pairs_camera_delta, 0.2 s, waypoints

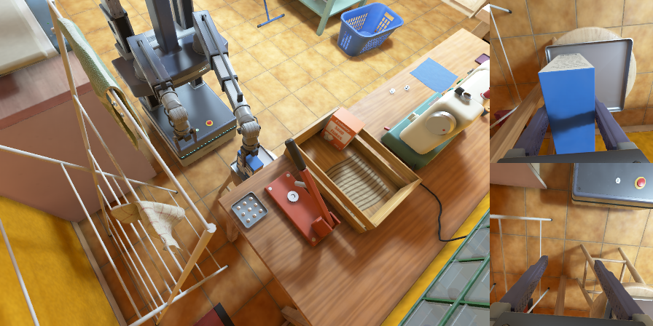R -285 -88 1175, -7 44 89, 79 -53 32, 80. L 24 -9 1157, 1 52 85, 78 -53 32, 58. Camera 1613, 6 -44 -89

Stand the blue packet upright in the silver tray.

R: position x=+0 y=+0 z=-3 | L: position x=+0 y=-2 z=-3 rotation rx=-0.4 ry=+0.1 rz=+0.0 grip=-8
